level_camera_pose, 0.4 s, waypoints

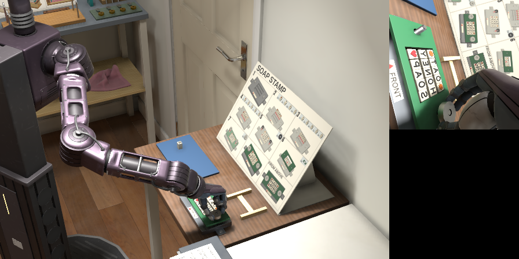R 32 1089 1158, 28 93 -23, 65 -1 76, 24, tips 12 20 104, 20 57 106, 5 56 106, -8 36 47, -18 35 43. Base. Camera 1140, -1 57 82, 100 3 0
R508772540528593477565499576024t500500500i500500500m500500500r500500500l500500500 B500500500

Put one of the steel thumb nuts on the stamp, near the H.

R508772539527593477565499576066t500480500i500522499m500524499r500499504l500499504
